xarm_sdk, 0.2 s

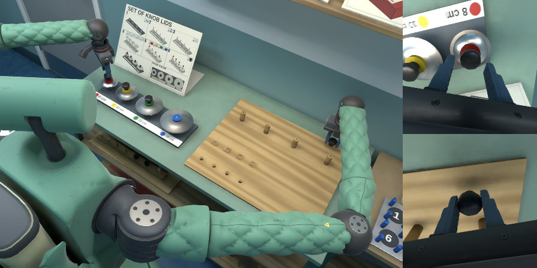R 883 -521 53, 0 0 -100, 11 -99 0, 33. L 599 448 123, 0 0 -100, 43 90 0, 46. Base. Camera -149 -531 1124, 54 34 -77, 57 -82 4
right.set_servo_cartesian([883.2, -520.6, 53.3, 179.8, -0.1, 6.3])
right.set_gripper_position(254)
left.set_servo_cartesian([599.2, 447.6, 123.2, -179.8, 0.1, 154.6])
left.set_gripper_position(355)
base.move(0.0, 0.0, 0.0)

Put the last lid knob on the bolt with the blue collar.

right.set_servo_cartesian([877.7, -509.2, 89.7, 179.9, -0.1, 22.3])
right.set_gripper_position(239)
left.set_servo_cartesian([599.4, 447.0, 133.9, -179.8, 0.1, 164.1])
